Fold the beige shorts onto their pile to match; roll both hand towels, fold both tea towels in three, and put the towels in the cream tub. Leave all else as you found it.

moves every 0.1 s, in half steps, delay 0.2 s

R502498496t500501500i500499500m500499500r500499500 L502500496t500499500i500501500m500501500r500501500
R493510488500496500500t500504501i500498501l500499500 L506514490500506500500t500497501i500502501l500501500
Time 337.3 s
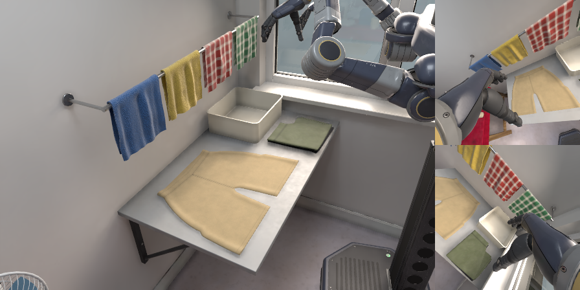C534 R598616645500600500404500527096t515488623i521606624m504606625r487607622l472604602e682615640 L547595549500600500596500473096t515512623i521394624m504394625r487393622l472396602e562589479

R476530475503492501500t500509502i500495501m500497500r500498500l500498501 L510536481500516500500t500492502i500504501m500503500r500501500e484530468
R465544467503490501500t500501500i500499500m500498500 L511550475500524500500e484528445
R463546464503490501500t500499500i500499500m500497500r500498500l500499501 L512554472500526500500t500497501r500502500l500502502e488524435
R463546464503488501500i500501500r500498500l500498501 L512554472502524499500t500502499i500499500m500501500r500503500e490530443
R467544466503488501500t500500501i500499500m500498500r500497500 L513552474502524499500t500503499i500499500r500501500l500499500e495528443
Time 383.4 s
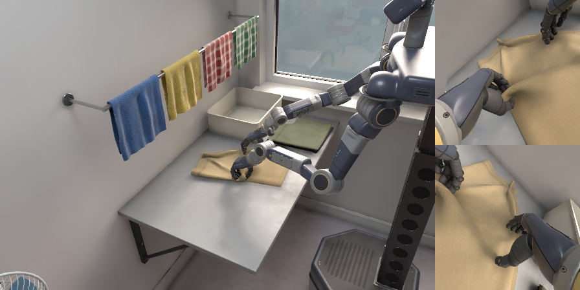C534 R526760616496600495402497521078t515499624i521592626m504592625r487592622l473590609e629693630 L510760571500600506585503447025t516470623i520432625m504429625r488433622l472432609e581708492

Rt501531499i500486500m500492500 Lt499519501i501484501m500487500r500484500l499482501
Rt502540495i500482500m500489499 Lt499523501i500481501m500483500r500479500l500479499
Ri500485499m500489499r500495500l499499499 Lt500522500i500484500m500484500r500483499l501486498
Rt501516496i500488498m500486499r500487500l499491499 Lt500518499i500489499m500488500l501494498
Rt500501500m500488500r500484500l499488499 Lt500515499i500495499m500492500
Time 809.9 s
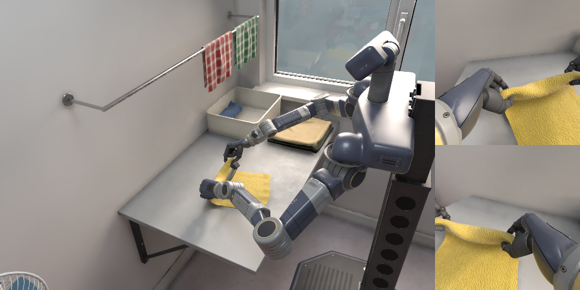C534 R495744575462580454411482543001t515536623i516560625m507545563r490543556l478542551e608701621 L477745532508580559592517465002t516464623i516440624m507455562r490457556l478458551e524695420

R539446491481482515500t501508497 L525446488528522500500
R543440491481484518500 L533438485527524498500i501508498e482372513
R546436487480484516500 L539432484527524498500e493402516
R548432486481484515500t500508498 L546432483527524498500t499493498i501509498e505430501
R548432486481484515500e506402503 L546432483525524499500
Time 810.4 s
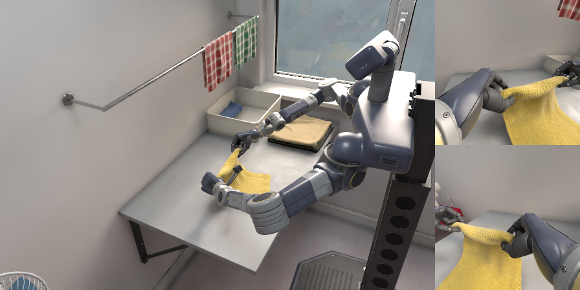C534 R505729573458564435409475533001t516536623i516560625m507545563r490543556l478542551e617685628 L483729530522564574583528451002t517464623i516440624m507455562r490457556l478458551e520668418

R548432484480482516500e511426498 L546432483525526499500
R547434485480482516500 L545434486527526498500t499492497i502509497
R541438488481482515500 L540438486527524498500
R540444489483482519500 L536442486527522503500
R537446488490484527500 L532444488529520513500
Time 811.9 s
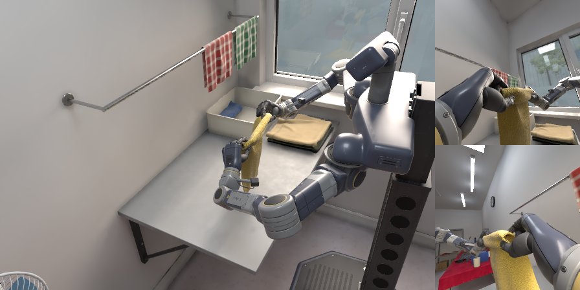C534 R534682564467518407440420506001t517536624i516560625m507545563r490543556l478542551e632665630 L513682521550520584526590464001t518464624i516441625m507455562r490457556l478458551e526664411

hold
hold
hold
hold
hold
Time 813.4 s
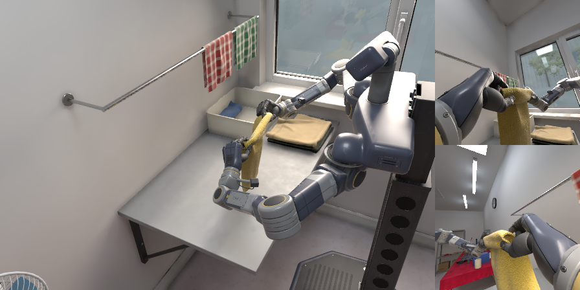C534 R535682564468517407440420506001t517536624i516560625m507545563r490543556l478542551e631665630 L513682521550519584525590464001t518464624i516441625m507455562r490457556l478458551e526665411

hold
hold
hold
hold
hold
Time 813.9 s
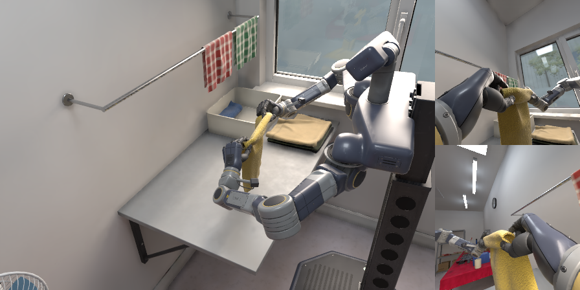C534 R535682564468517407440420506001t517536624i516560625m507545563r490543556l478542551e631665630 L513682521550519584525590464001t518464624i516441625m507455562r490457556l478458551e526665411

hold
hold
hold
hold
hold
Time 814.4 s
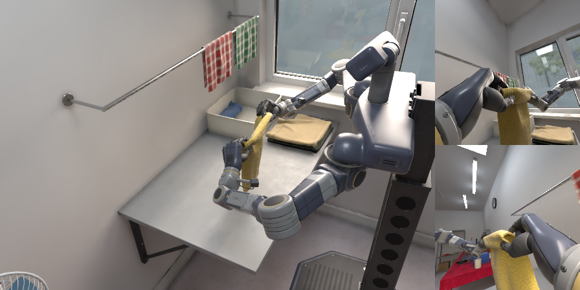C534 R535682564468517407440420506001t517536624i516560625m507545563r490543556l478542551e631665630 L513682521550519584525590464001t518464624i516441625m507455562r490457556l478458551e526665411

hold
hold
hold
hold
hold
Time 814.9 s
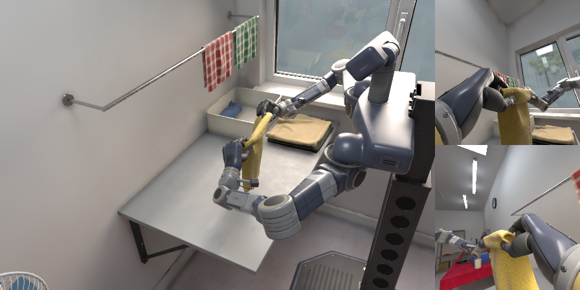C534 R535682564468517407440420506001t517536624i516560625m507545563r490543556l478542551e631665630 L513682521550519584525590464001t518464624i516441625m507455562r490457556l478458551e526665411

hold
hold
hold
hold
hold
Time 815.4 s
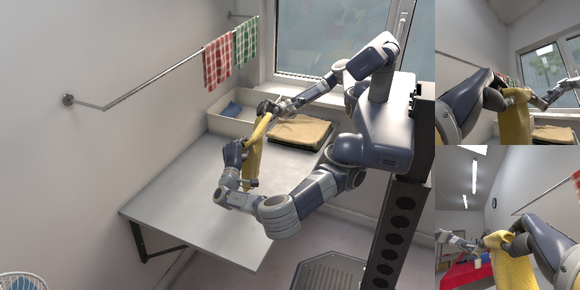C534 R535682564468517407440420506001t517536624i516560625m507545563r490543556l478542551e631665630 L513682521550519584525590464001t518464624i516441625m507455562r490457556l478458551e526665411

hold
hold
R502502499508500518500 L504502500509500516500
R503504498517500534500 L504504500516500532500
R504506500519500537500 L502506499518500536500
R506506499519500540500 L503506498518500536500e487516514
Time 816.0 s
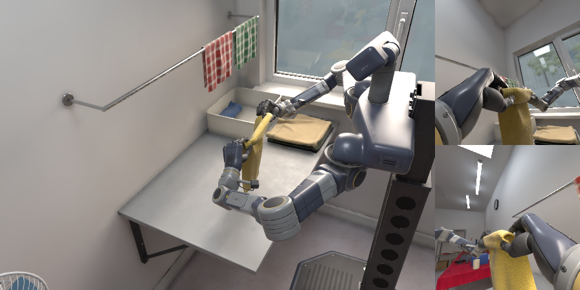C534 R535682564466518408448415503001t517536624i516560625m507545563r490543556l478542551e631666630 L513683521549520585518593469001t518464624i516441625m507455562r490457556l478458551e526666411

R505506497519500540500 L505506497519500537500
R505506497519500537500e481516499 L505506497518502538500
R505506497519500537500t498508497 L505506497519502537500
R503506498519500537500 L505506497518500536500t498492497
R503506498519500537500 L505506497518500536500
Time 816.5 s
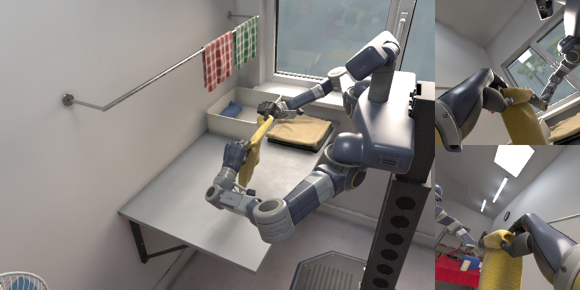C534 R535684564458521412482403486001t518536624i516560625m507545563r490543556l478542551e628674631 L513684520542521588483597485001t518464624i516441625m507455562r490457556l478458551e523671414

R505506497520500539500 L505506497519500537500
R505506497520498539500 L503506498518500536500
R504506500519498537500e481508499 L503508498517500537500e492504514
R504508500519500537500 L505508497518500538500e491500512
R505506497518500538500 L503506498519500537500
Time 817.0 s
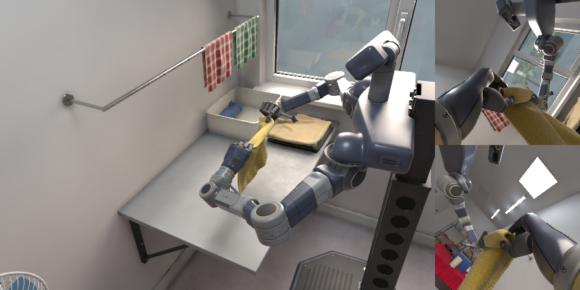C534 R535686563451520415518407468000t519537623i516560625m507545563r490543556l478542551e624678630 L514687520535518592450587502000t519463623i516441624m507455562r490457556l478458551e522676416

R505506497519500537500 L503506498518500536500
R503506498520500539500e486496499 L505508497518500536500
R506508499520500539500 L505508497517500537500
R506508499519500537500 L503506498517502537500
R503506498519498537500 L504506500518502536500
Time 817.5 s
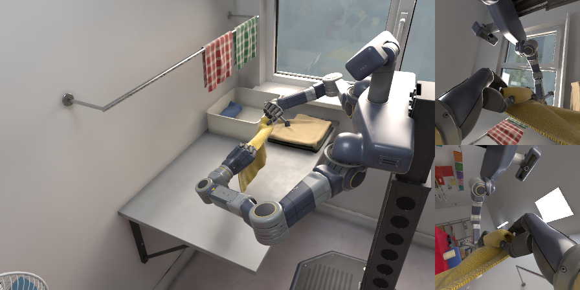C534 R536688563444515419549427452000t519537623i516560625m507545563r490543556l478542551e621680630 L514689520529513595423562515000t519463623i516441624m507455562r490457556l478458551e520677418

R503508498519498537500 L504508500518500536500
R503508498519500537500 L503508498519500537500e500498500
R503508498519500537500 L505508497519500537500e498492501
R504506500520500539500 L505506497517500537500e502498496
R504508500520500539500 L503506498517500537500
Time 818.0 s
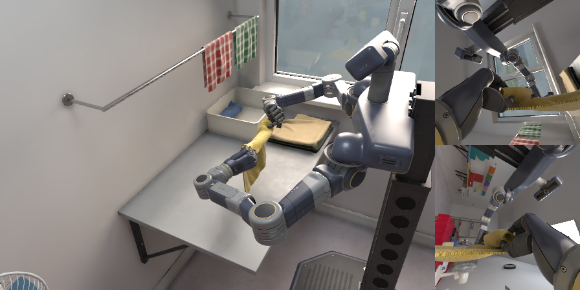C534 R536691563440508421571460442000t519537623i516560625m507545563r490543556l478542551e620681629 L515691520526505596407528523000t519463623i516441624m507455562r490457556l478458551e520678419

R503508498519500537500 L503508498518500536500
R503508498519500537500 L503508498518500536500
R503506498519500537500e505494501 L503508498519500537500
R503506498519500537500 L502506499519500537500
R503508498519500537500 L502508499517500537500e505496493
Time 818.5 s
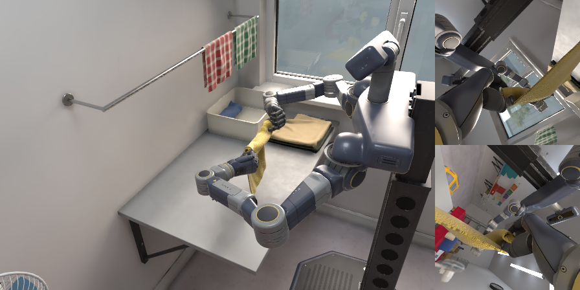C534 R536693563438500422578499438000t520537623i516560625m507545563r490543556l478542551e621681629 L515693520525497597404490525000t519463623i516441624m507455562r490457556l478458551e521679417

R504508500518500536500 L503508498516500535500e507494489
R504504500512500521500 L503504498509500520500
R502500499504500507500
hold
L502498499500500500500
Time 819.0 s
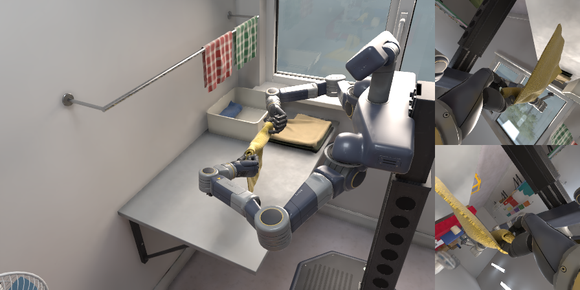C534 R537694563439493421574529440000t520537623i516560625m507545563r490543556l478542551e623681630 L515695519527492596410461522000t519463623i516441624m507455562r490457556l478458551e523679415

L502498499
hold
hold
hold
hold
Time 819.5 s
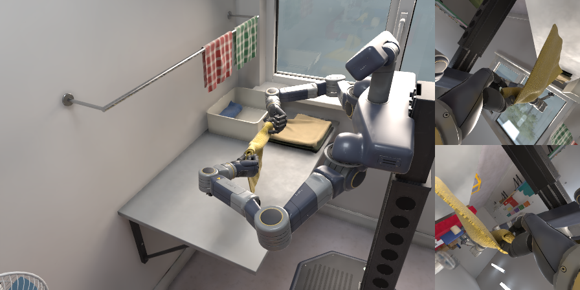C534 R537694563439493421574529440000t520537623i516560625m507545563r490543556l478542551e623681630 L515694519527492596410461522000t519463623i516441624m507455562r490457556l478458551e523679415

hold
hold
hold
hold
hold
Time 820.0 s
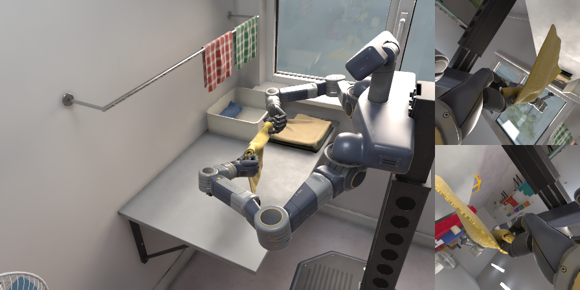C534 R537694563439493421574529440000t520537623i516560625m507545563r490543556l478542551e623681630 L515695519527492596410461522000t519463623i516441624m507455562r490457556l478458551e523679415

hold
hold
hold
hold
R504504500509500516500 L503504498508500518500
